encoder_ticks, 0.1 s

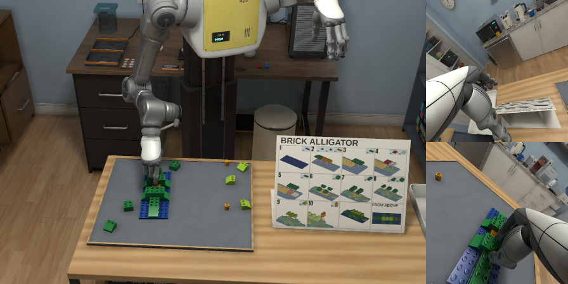R joints -20 16 -4 130 -3 -76 29, 396 -386 55, 0 -2 -100, 93 -36 0, 14, tips 15 29 134, 17 70 135, 7 48 68, -11 47 60. L joints 98 59 -61 125 79 -95 87, 578 98 552, 0 0 -100, -100 0 0, 104, tips 9 10 133, 25 -112 135, 6 -113 135, -11 -113 131. Torso joints 831. Base. Camera 1781 -711 1222, -76 29 -58, 36 93 1
1825,2229,2000,3526,2012,1182,2372,14,15,29,134,17,70,135,7,48,68,-11,47,60,3167,2716,1350,3472,2949,963,3037,104,9,10,133,25,-112,135,6,-113,135,-11,-113,131,831,0,0,2048

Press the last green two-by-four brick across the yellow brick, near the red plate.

1825,2229,1999,3528,2011,1179,2373,0,15,28,134,17,69,135,7,48,68,-11,46,61,3168,2717,1351,3473,2950,963,3038,104,9,10,133,25,-112,135,6,-113,135,-11,-113,131,831,0,0,2048
